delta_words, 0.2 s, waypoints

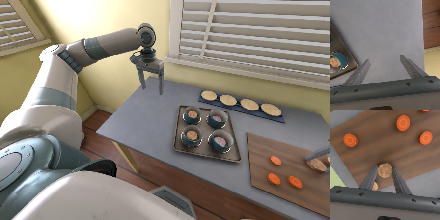R 622 473 143, 0 100 0, -58 0 82, 48. L -72 375 505, 0 100 0, -89 0 45, 103. Base. Camera 502, 0 73 68, 100 0 0

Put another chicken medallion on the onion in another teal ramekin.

R up 10 tipaway 0 close 2 L left 1 tipaway 0 B500499500
